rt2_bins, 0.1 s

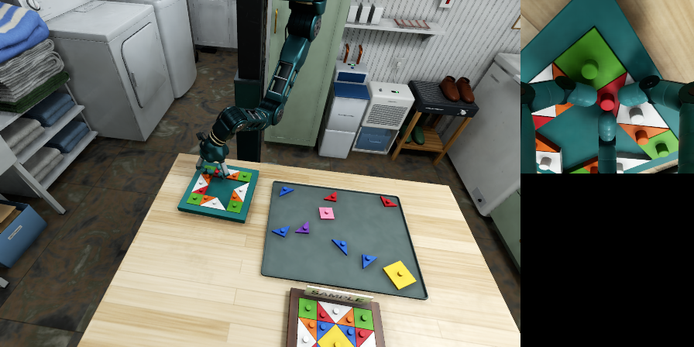R -188 -441 28, 0 0 -100, 95 30 0, 24, tips 0 -20 136, 17 10 136, -18 10 136. Base. Camera 15 -1083 732, -5 68 -73, 99 10 4

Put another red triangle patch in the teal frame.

0 129 126 137 128 128 120 214 128 128 128 128 128 128 128 128 128 128 128 128
